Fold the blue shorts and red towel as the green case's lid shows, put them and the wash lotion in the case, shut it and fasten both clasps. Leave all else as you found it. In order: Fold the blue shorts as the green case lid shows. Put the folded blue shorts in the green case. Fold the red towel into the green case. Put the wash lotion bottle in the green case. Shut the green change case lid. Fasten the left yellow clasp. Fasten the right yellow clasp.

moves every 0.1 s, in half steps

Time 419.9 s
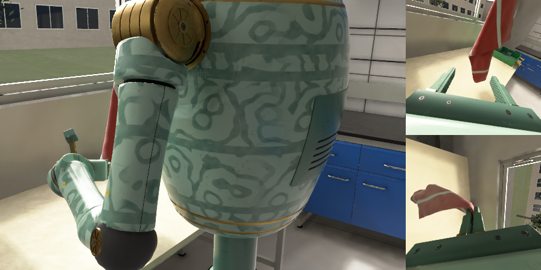C516 R439525557432567530437426523003e541489574 L428595491492526596600500508080e471581377

hold
hold
hold
hold
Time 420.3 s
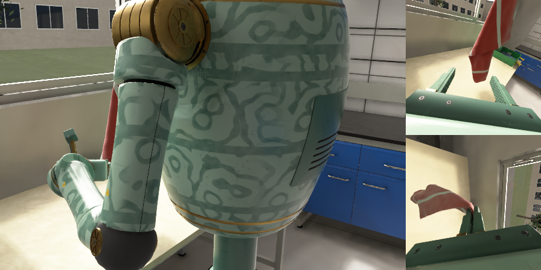C516 R439525557432567530437426523003e541489574 L428595491492526596600500508080e471581377

hold
hold
hold
hold
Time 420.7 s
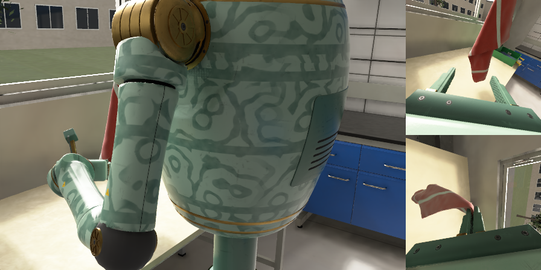C516 R439525557432567530437426523003e541489574 L428595491492526596600500508080e471581377

hold
hold
hold
hold
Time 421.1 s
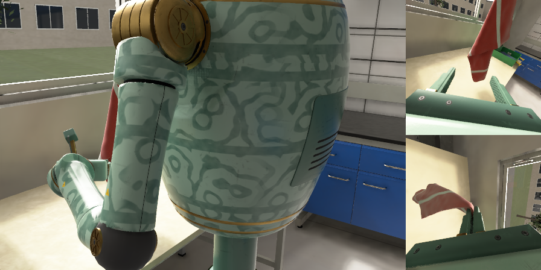C516 R439525557432567530437426523003e541489574 L428595491492526596600500508080e471581377

hold
hold
hold
hold
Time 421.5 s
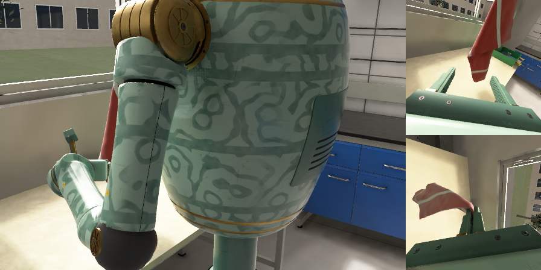C516 R439525557432567530437426523003e541489574 L428595491492526596600500508080e471581377

hold
hold
hold
hold
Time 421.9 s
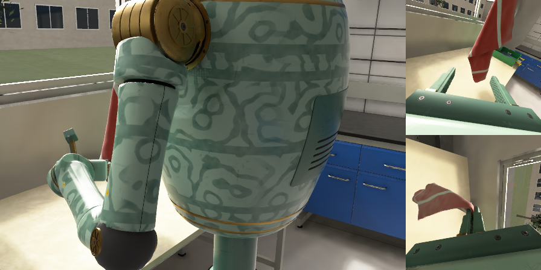C516 R439525557432567530437426523003e541489574 L428595491492526596600500508080e471581377

hold
R500500498498502500500
R500500498496506500500 L502498500
R498500498496512498500 L504496500500498500500
R498498498494516497500 L506496501498496500500
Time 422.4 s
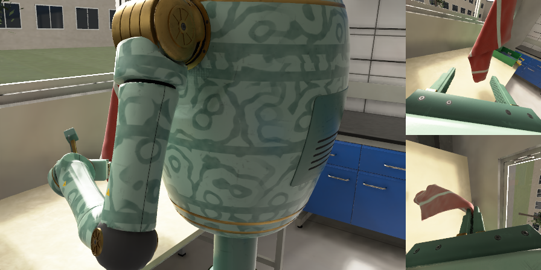C516 R439525557434568532438427527003e539488574 L429595491492526596600500508080e472581377

R498498498494518497500 L506496501498496500500
R498500498492518497500 L504494500498496500497
R498500498492518497500 L504494502500496500500
R498500498492518499500 L504496502500496500500
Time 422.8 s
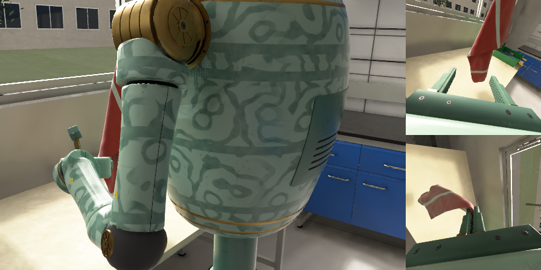C516 R438525557440571536441429539003e535486572 L430594491489527596599500511077e475582378

R499500496492518499500 L506496503498496500500
R499500496494516497500 L506494501498496500500
R500498496494516497500 L506496501498496500500
R499498496492518499500 L506496503498496498500
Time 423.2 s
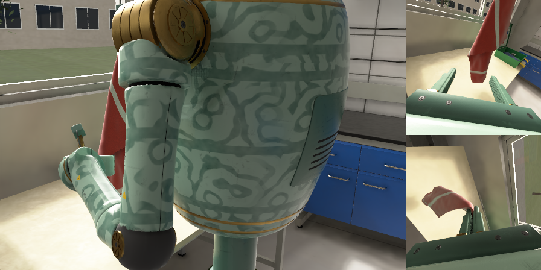C516 R438526556445574540445432549003e531483571 L431593492486529595599500514077e479583380

R499500496492518499500 L506494503
R499500496492516497500 L504494502500496500497
R498500498492516497500 L504496500498496500497
R499500496492518499500 L506496501498496500500
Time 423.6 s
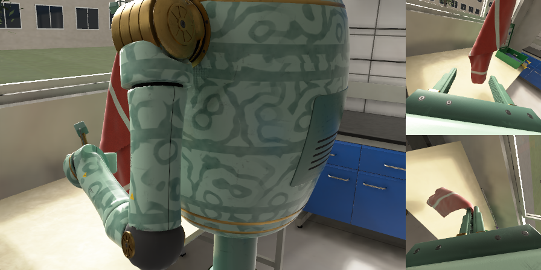C516 R437526555451576542450436558003e527480569 L431592492484529594599499517074e482583382

R500500496494518499500 L506496501498496500500
R499498496494518497500 L506496503500496500500
R499498496492518497500 L506494503500496500500
R499500496492516497500 L504496502498496500500
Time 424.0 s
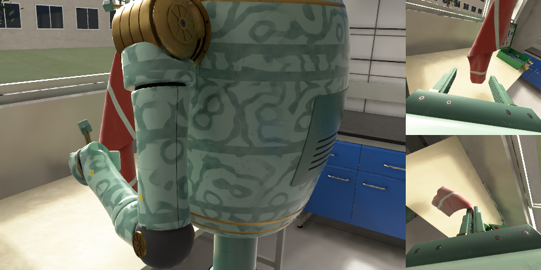C516 R437526555458580544459440569003e523478566 L433592493481530594598499520074e486583384

R499500496492516499500 L504496500498496500500
R499500496492518499500 L506496501498496500500
R499498496494518499500 L506496501
R499500496494516497500 L506494503498496500497
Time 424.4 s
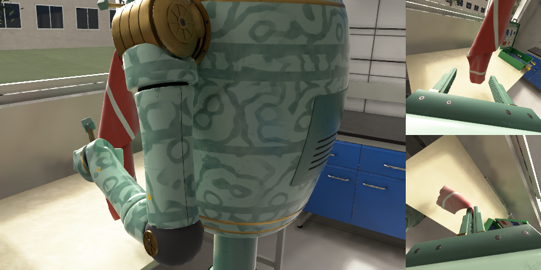C516 R437526554464582544466444576003e520475563 L434591493479531593597499522074e489584386

R499500496492518497500 L506494503498496500497
R500500496492518499500 L506496503500496500500
R500500496492518499500 L506496501500496500500
R499500494494516499500 L506496501498496500500
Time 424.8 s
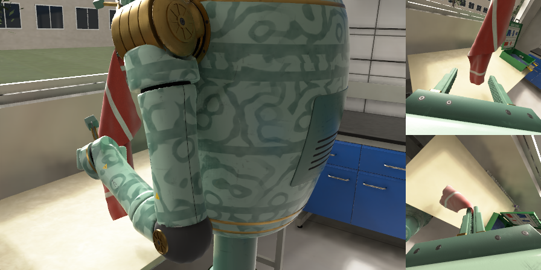C516 R436526553472585544477449583003e517473561 L435590494476532592597499525071e493583388

R499498496496516501500 L504496500498496500500
R498498498496518503500 L504496502
R498500498496518503500 L506494503498496498500
R499500496496518501500 L506494503
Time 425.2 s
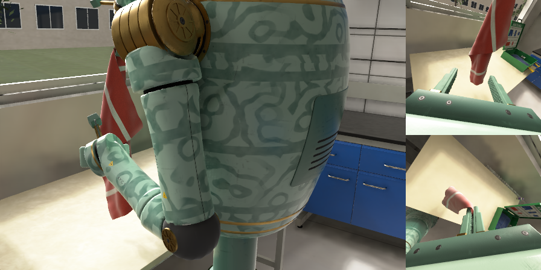C516 R436526552476586544488452587003e515472559 L436589494474534591596499528071e496583390

R499498496498518502500 L506496501498496500500
R499498496498518504500 L506496501500496500497
R498500498498520504500 L504496500498496500500
R499500496496518503500 L504494502498496500500
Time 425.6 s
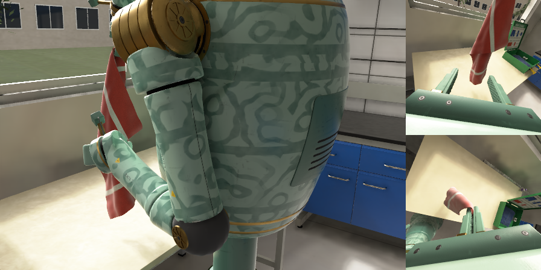C516 R435527552480587546501454589003e512470556 L437589494472535589595499531068e500583393

R499500496496518503500 L506494503
R498498498496518503500 L506496503500496500500
R499500496498518504500 L506496501498496500500
R499500496498518504500 L506496501498496500500e509496505
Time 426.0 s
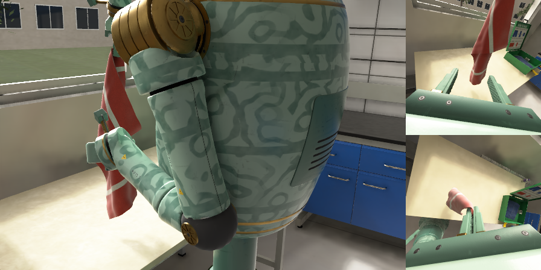C516 R435527551484588545513457589003e510469554 L438588495469535588594499533068e503582395

R499500496498518504500 L506496501498496500500e504496500
R499498496496518503500 L506496503500496500497e502498500
R498498498496518503500 L504496502500496500497e502500500
R498498498496518503500 L504496500498496500500e502500500
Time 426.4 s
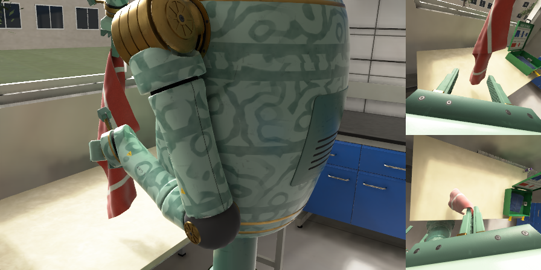C516 R434527551488589545526459588003e508468552 L439587495467536587593500536065e504581395

R499500496498518502500 L506494501e502498500
R499500496498518502500 L506494501498498498500e504498502
R499500496498518504500 L506494503498496498500e504498502
R499498496498518504500 L508494503e502500500
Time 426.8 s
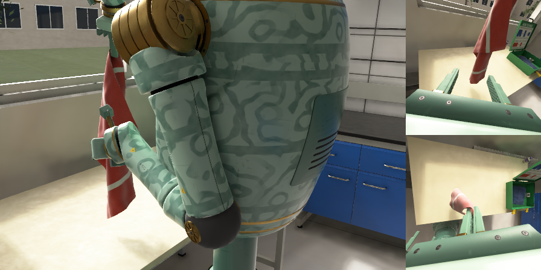C516 R434527550492589544537462585003e506467549 L439586495465538586593500537065e504581395

R502500500500500500500 L500500500500500500500
hold
hold
hold
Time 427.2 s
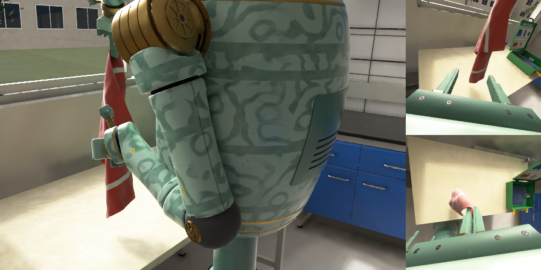C516 R434527550492589544537462585003e506467549 L439587495466538586593500537065e504581395

hold
R500498500
hold
hold
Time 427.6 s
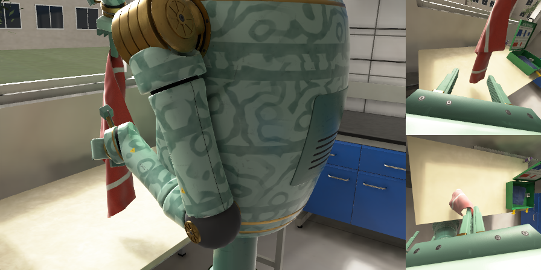C516 R434527550492589544537462585003e506467549 L439587495466538586593500537065e504581395

hold
hold
hold
hold
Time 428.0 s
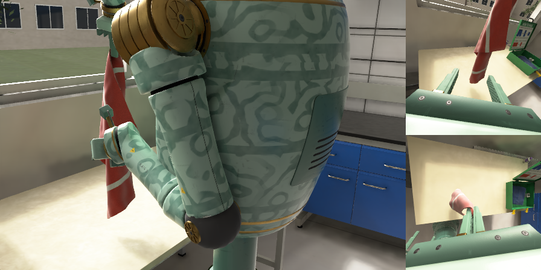C516 R434527550492589544537462585003e506467549 L439587495466538586593500537065e504581395

hold
hold
hold
hold
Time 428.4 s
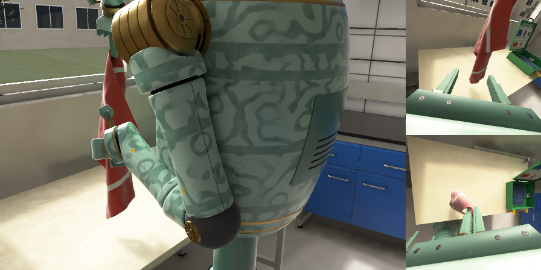C516 R434527550492589544537462585003e506467549 L439587495466538586593500537065e504581395

hold
hold
hold
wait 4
Le493502493
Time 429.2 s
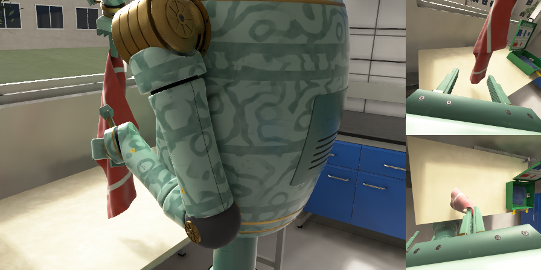C516 R434527550492589544537462585003e506467549 L439587495466538586593500537065e504581395

Le457508471
Le422512448
L500500498e404510444
Le399504449
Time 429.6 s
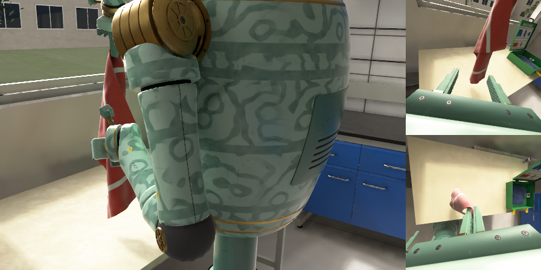C516 R434527550492589544537462585003e506467549 L439586495465538586593500538065e491583386

L502500500e396496457
Le395490465
Le395484471
L502500498e396476479
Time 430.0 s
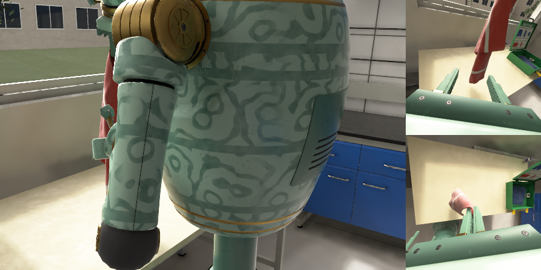C516 R434527550492589544537462585003e506467549 L439586496465538586593500538065e469581379

Le397470487
Le398466496
Le401462502
Le406456509
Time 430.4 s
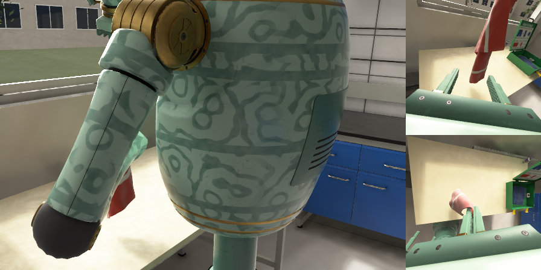C516 R434527550492589544537461585003e506467549 L439586495465538586592500538065e448574378

Le409452515
Le415450522
Le420448528
L502500500498502498500e425444533
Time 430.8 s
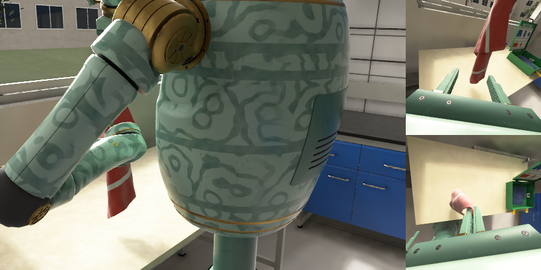C516 R434527550492589544537461585003e506467549 L439586495465537586592500538065e430564382

Le431442538
Le447452534
L500500498
hold
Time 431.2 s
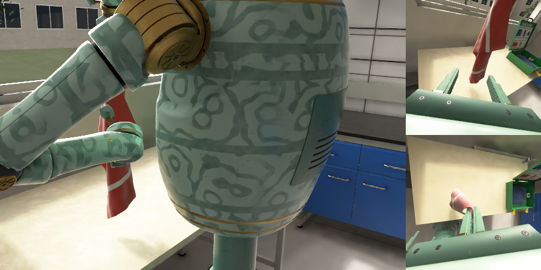C516 R434527550492589544537462585003e506467549 L439586496465538586593499538065e420555388

L502500498
hold
hold
hold
hold
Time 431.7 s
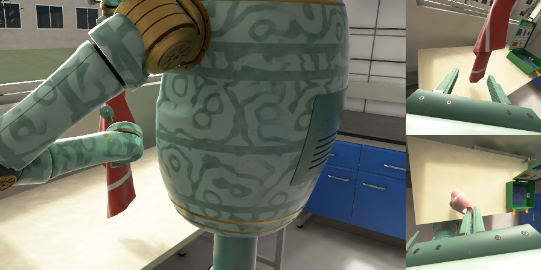C516 R434527550492589544537462585003e506467549 L439586495466538586593499537065e420555388

hold
hold
hold
hold
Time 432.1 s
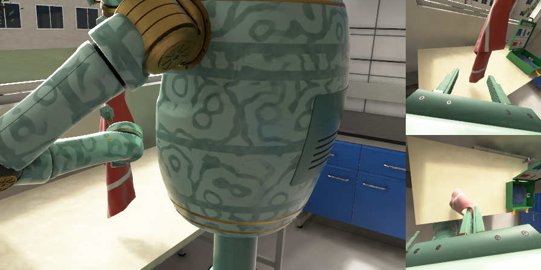C516 R434527550492589544537462585003e506467549 L439586495466538586593499537065e420555388

hold
hold
hold
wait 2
R500500498500504502500
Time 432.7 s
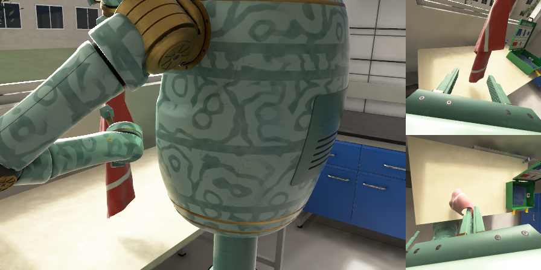C516 R434527550492589544537462585003e506467549 L439586495466538586593499537065e420555388

R500500498498508502500
R500500500498514502500
R502500500498516502500
R500500498498518504500
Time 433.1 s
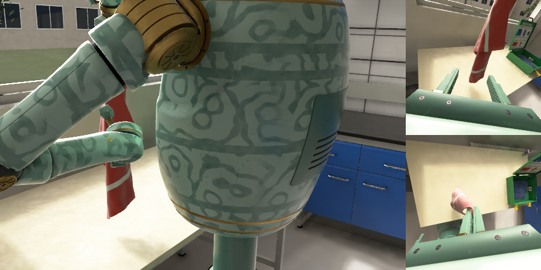C516 R434527550494590543544463582003e505467548 L439586495466538586593499537065e420555388

R500500498498518504500
R500500498498518502500
R500500498498518502500
R500500498496518503500
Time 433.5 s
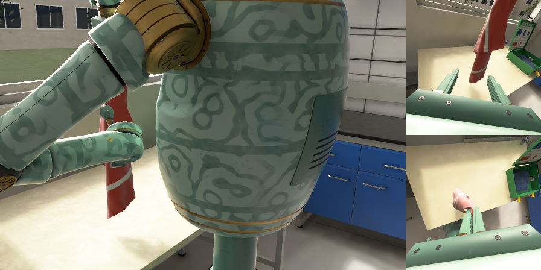C516 R434528550499591542557466575003e503466546 L439586495466538586593499537065e420555388

R500500498496518503500
R502500498498518502500
R500500498498516502500
R500500498498516504500
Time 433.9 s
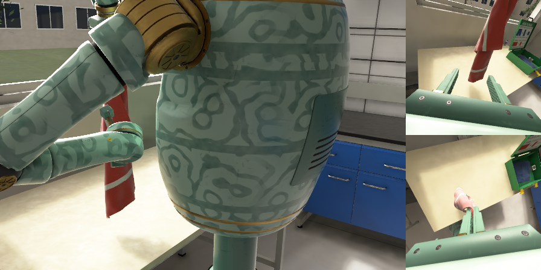C516 R434528550502592539566469568003e502466545 L439586495466538586593499537065e420555388

R500500498498518504500
R500500498498518502500
R500500498498518502500e492508499
R500502498498518504500
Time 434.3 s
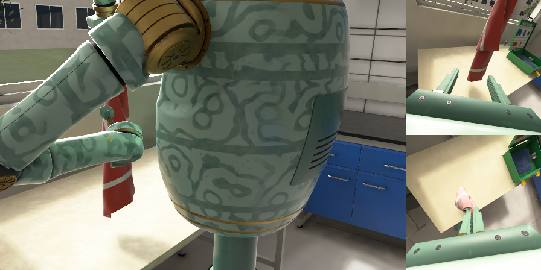C516 R433528549505593537575472559003e501466543 L439586495466538586593499537065e420555388

R500502500496518503500e496510503
R500500498496518501500
R500500498498518502500e494512503
R500500498498516504500
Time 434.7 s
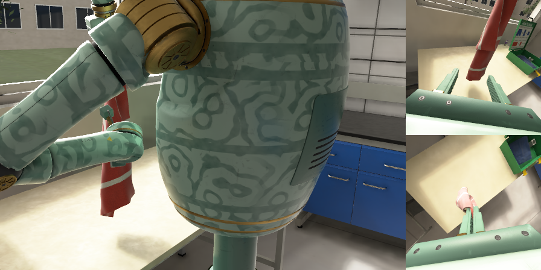C516 R433529549508594534583475550003e499468544 L439586495466538586593499537065e420555388

R500502498498518504500
R500500498498518502500
R500500498500518502500e494506497
R500500498500518504500
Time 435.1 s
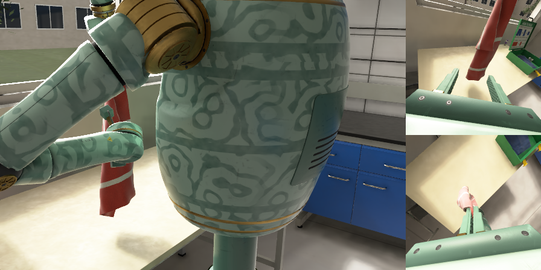C516 R433529549511594531589477539003e498469544 L439586495466538586593499537065e420555388

R500500500500518504500
R500498500500518502500e496508500
R500500498500518502500
R500500498500518504500e498510504
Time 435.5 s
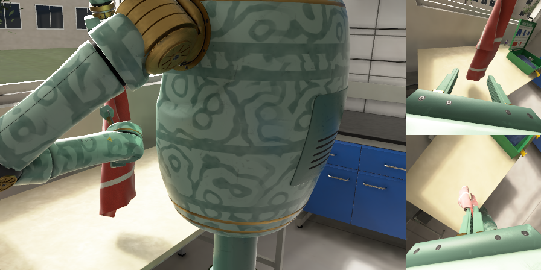C516 R433529548513595529594479527003e497471543 L439586495466538586593499537065e420555388

R500500498500516504500
R500500500500518504500e496508503
R500500498500518502500
R500500498500518502500
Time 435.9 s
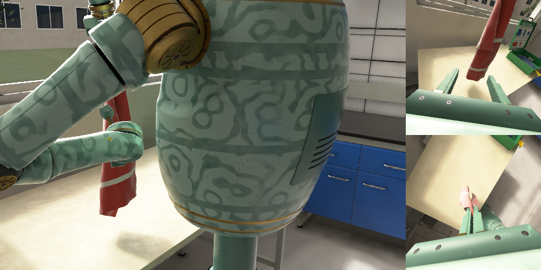C516 R433529548514595527597481516003e497472544 L439586495466538586593499537065e420555388

R500500498502518502500
R500500498501518504500
R500500498500518504500
R500500498500518504500
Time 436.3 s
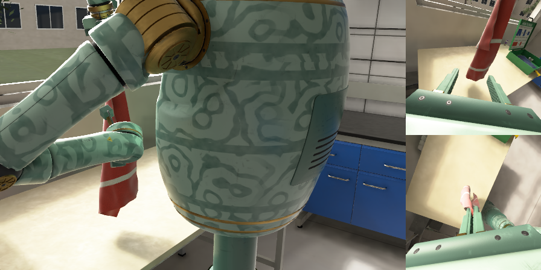C516 R433530548515596525599484503003e496472543 L439586495466538586593499537065e420555388

R500500498500518502500
R500500498500518502500e498506500
R500498498500516504500
R500500500500514504500e499508506
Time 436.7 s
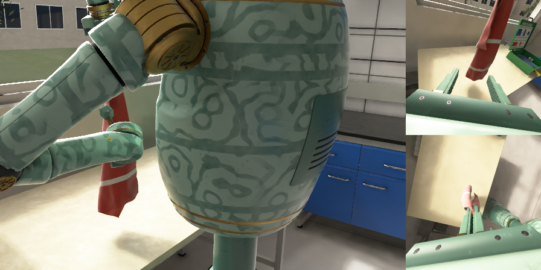C516 R432530548516596523598486489003e496472543 L439586495466538586593499537065e420555388

R502500500500510502500
R502500500500506500500
hold
R500498498
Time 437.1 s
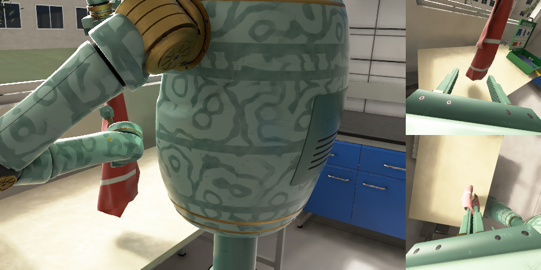C516 R432530548517596522598486486003e496473543 L439586495466538586593499537065e420555388

hold
hold
hold
hold
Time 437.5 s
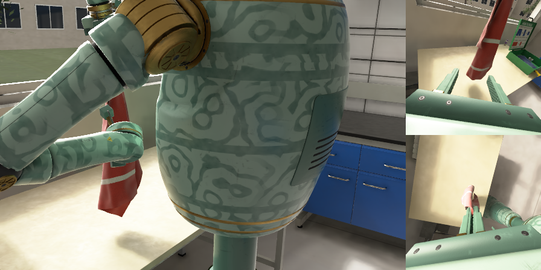C516 R432530548517596522598486486003e495473543 L439586495466538586593499537065e420555388

hold
hold
hold
hold
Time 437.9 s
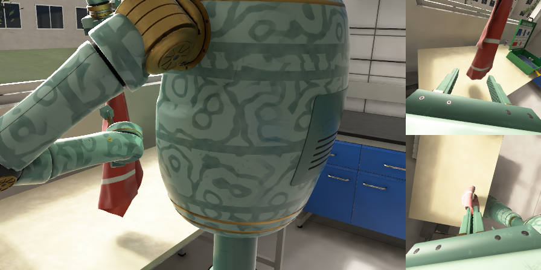C516 R432530548517596522598486486003e495473543 L439586495466538586593499537065e420555388

hold
hold
hold
hold
hold
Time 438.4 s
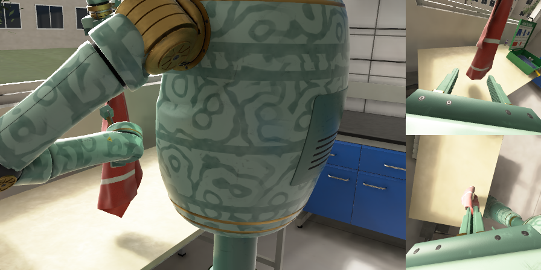C516 R432530548517596522598486486003e495473543 L439586495466538586593499537065e420555388

hold
hold
hold
hold
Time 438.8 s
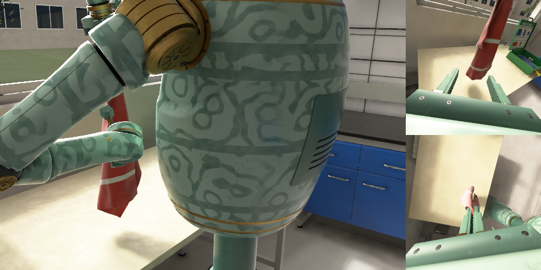C516 R432530548517596522598486486003e495473543 L439586495466538586593499537065e420555388

hold
hold
hold
hold
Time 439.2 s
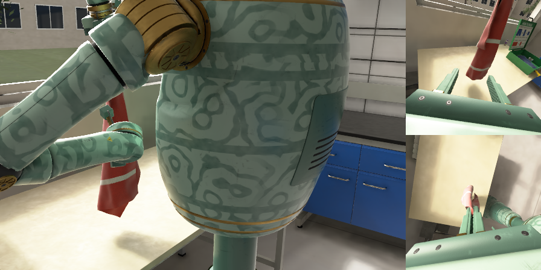C516 R432530548517596522598486486003e495473543 L439586495466538586593499537065e420555388

hold
L501496508500496500494
L502494516500492500492
L505490527500488500500e511520540
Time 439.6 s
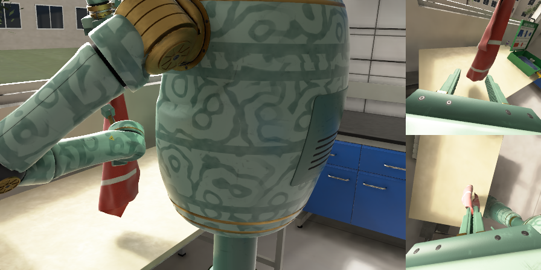C516 R432530548517596522598486486003e495473543 L439586497463538585592499540057e421557390

L506486533498484500500e516526552
L508486537498482500500
L506486537498482500496
L506486537498482500500
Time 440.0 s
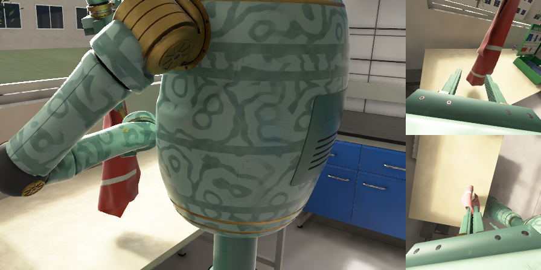C516 R432530548517596522598486486003e495473543 L440583505453539579586500551053e426563401

L506486535498482500500
L508486535500482500500
L506484537500484500494e536518555
L504490537498484500500e532512554
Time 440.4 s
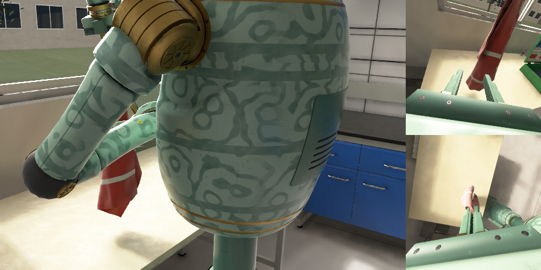C516 R432530548517596522598486486003e495473543 L441580513444540572579500561047e434569413

L500494536500484500495
L495500538500486500500
L493502539500488500495
L491504539500488500500
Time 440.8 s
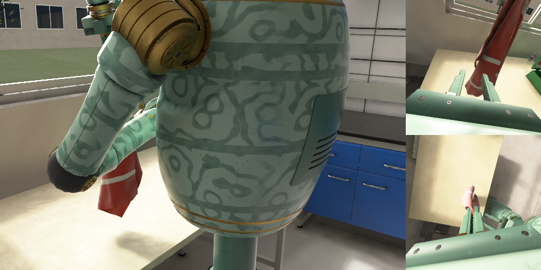C516 R432530548517596522598486486003e495473543 L440580521436541566572500570037e440570423

L492504535500490500497
L492504529500492500500
L495502522502494500500
L499500510502496500500
